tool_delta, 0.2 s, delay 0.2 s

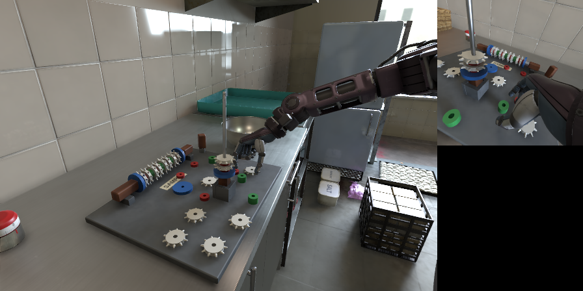R 71 315 578, -21 89 -40, -89 -1 45, 31, tips 13 10 105, 12 69 106, 6 37 62, -8 34 55, -18 33 50. Base. Camera 372, 0 40 92, 100 1 0

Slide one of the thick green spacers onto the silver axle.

R498506514500500500493t500505500i500495500m500500500r500500500l500500500 B500500500
